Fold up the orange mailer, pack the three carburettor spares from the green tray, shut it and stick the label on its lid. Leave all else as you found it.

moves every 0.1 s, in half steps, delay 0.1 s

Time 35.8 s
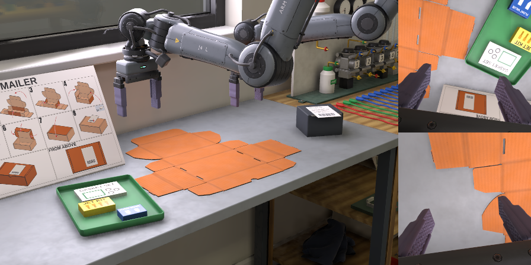C518 R537630711500600500423500436094e617561670 L461609626500600500423500436094e534569578

hold
R500494500 L500494500
R500480500e500482500 L500480500e500482500
R500466500e500464500 L500464500e500464500
R498458501e500456500 L498458501e500456500
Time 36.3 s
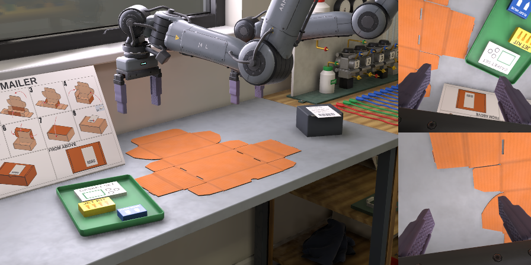C518 R537626711500600500423500436094e617560670 L461606626500600500423500436094e534568578

R500462500e500458500 L500462500e500458500
R500472500e500466500 L500472500e501466502
R500488500e500484500 L500488500
hold
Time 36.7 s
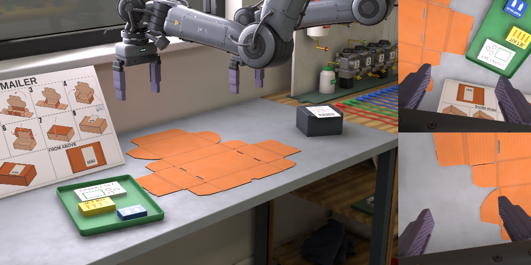C518 R537619711500600500423500436094e616551670 L461599626500600500423500436094e534559578

hold
hold
hold
R508500497500498500460 L524508508500512500500
R517502496500496500460 L551518519500526500500
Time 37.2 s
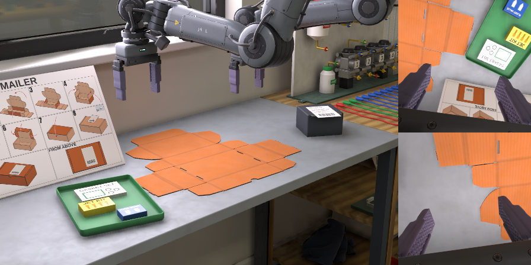C518 R537619711500600500423500436094e616551670 L461599626500600500423500436094e534559578

R527506494498496501460 L579530529500538500500
R532508493498494501500 L593534534500546500500
R539510490498492501463 L598536535500548500500
R545510489497492502500 L598536535500550500500
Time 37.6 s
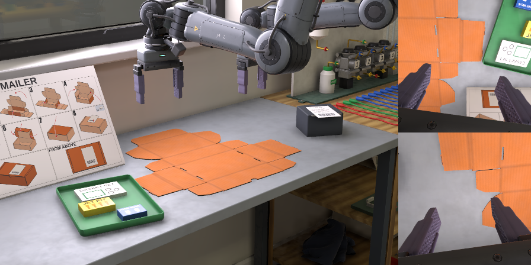C518 R542620710499600499426499433067e621554668 L477604632500600500409500459094e545562575

R548510489497492502500 L597534536500550500500
R545512489498492501500 L597534536500550500500
R545512489499490503500 L598536538502550499500
R548510489499490503500 L598536535501548497500
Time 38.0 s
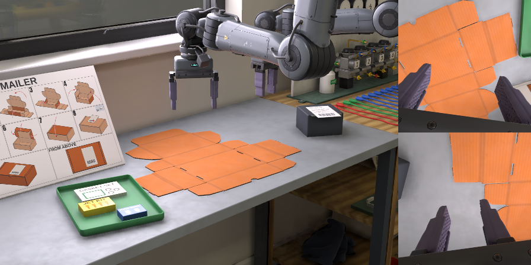C518 R551622708498600497429497429044e630559662 L495611638499600500400499491094e556564570

R548510489497492502500 L598534535499548498500
R543510488497492502500 L597534536500550500500
R538510489498492501500 L597534536502550499500
R533508492498494501500 L593534534502546499500
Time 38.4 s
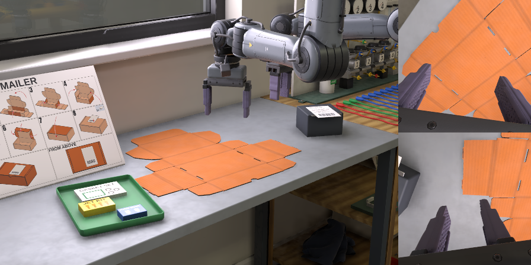C518 R562625705496600496435494424044e639562656 L520620647500600499406500534094e562564567

R526506495498496501500 L578528530500538500500
R517504496 L557520520500530500500
R509502499500498500500 L528510510502516499500
L509504503
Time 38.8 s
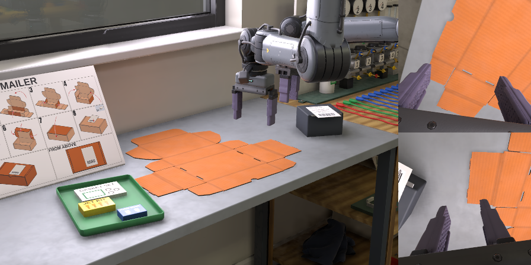C518 R568626703495600495438493422044e643563652 L538626653500600500420500560094e562564567

L501500502500500500500
hold
hold
hold
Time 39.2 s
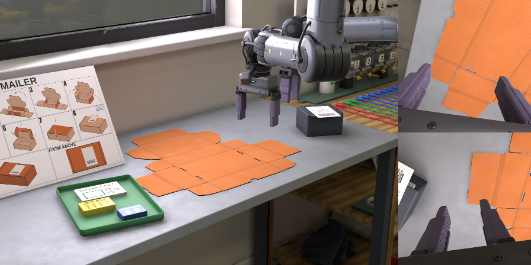C518 R569626703495600495439493421044e643563652 L539627654500600500421500562094e563564567

B503506496
B507516490
B513528483
B518538477
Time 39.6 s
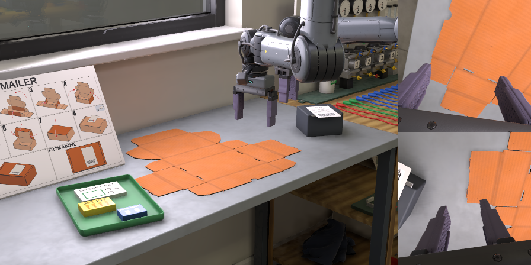C518 R566626703495600495437493423044e641563651 L536627654500600500423500563094e559564566

B522546472
R497500499 B524552469
B526556467
B527557466
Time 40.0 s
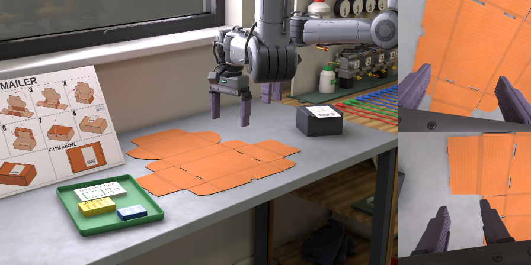C518 R553626701495600495430493428044e624563644 L518627655500600500428500570094e535564566

B526555466
B525551468
B522545472
B518537477
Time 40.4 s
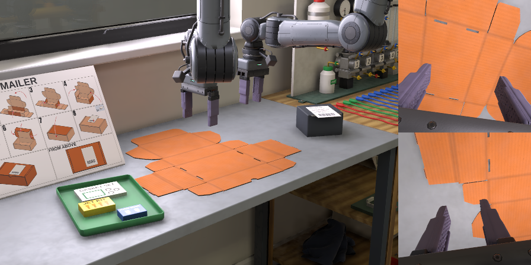C518 R537626701494600496424493436044e602563636 L497627659500600500436500577094e506564568

B513527483
B507517490
hold
hold
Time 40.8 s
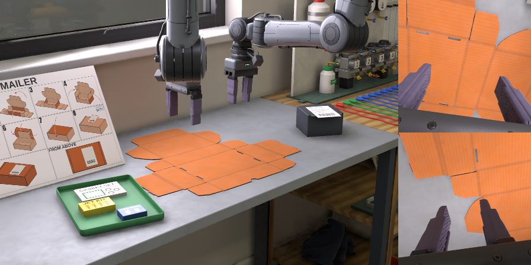C518 R530626702494600496421493439044e590563634 L488627661500600500439500580094e490564571

hold
hold
hold
hold
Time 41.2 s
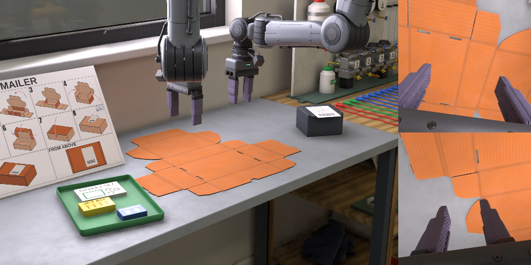C518 R531626702494600496421493439044e590563634 L489627661500600500439500579094e491564571

R500504500 L500504500
R501520502 L501524502
R501542502 L499550503
R502564503500502500500 L501576504500502500500
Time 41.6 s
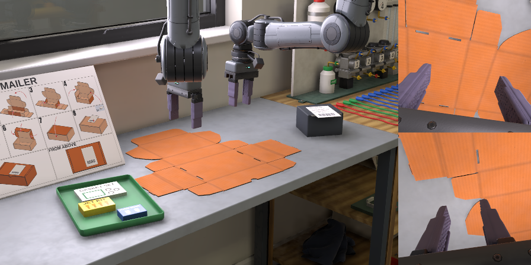C518 R531630702494600496421493439044e590563634 L489631661500600500439500579094e491564571

R502578503 L501592504
R502580503500502500500 L502596506500502500500
R502574503 L503588505
R502564503 L501570502
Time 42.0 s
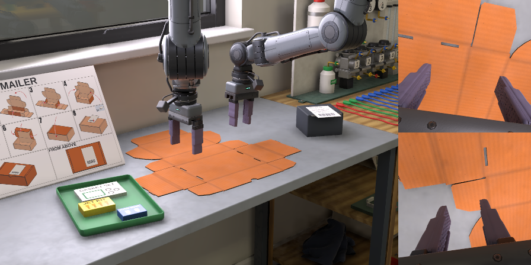C518 R531646702495600496420493440044e590562639 L490651662500600499441500580094e491564577

R501552502 L504552495
R500536500 L508538490
R499524498 L508528487
R502512499 L508526487
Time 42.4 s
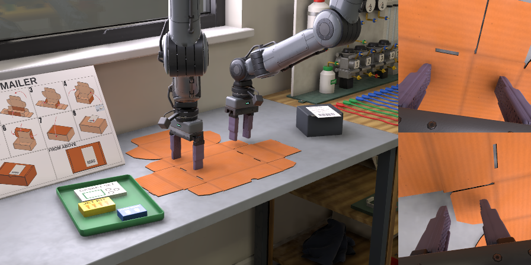C518 R531657703494600496420493441044e587561644 L490660662500600500440500580094e491564581

hold
hold
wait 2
R508500497
hold
